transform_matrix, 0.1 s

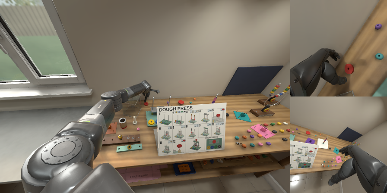R 587 -176 497, 0 0 -100, 96 26 0, 96, tips 15 -12 123, 21 106 124, 4 106 125, -13 107 122, -28 104 102. L 633 523 74, -8 15 -99, -91 -42 1, 69, tips 15 -4 124, 24 -89 126, 6 -89 126, -10 -40 66, -22 -39 59. Base. Head 40 36. Camera 64 58 642, 61 52 -60, 64 -77 -1
right matrix: -0.263 0.965 0.001 0.587 0.965 0.263 -0.003 -0.176 -0.003 0.000 -1.000 0.497; gripper: 0.096; thumb: 0.015 -0.012 0.123; index: 0.021 0.106 0.124; middle: 0.004 0.106 0.125; ring: -0.013 0.107 0.122; little: -0.028 0.104 0.102
left matrix: 0.417 -0.906 -0.077 0.633 -0.893 -0.424 0.149 0.523 -0.167 0.007 -0.986 0.074; gripper: 0.069; thumb: 0.015 -0.004 0.124; index: 0.024 -0.089 0.126; middle: 0.006 -0.089 0.126; ring: -0.010 -0.040 0.066; little: -0.022 -0.039 0.059
base: 0.000 0.000 0.000
head: 0.697 0.630

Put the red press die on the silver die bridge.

right matrix: -0.263 0.965 0.001 0.587 0.965 0.263 -0.004 -0.176 -0.004 0.000 -1.000 0.497
left matrix: 0.418 -0.906 -0.074 0.632 -0.893 -0.424 0.151 0.522 -0.168 0.003 -0.986 0.043; index: 0.024 -0.089 0.125; ring: -0.010 -0.041 0.066; little: -0.021 -0.039 0.059
head: 0.696 0.629
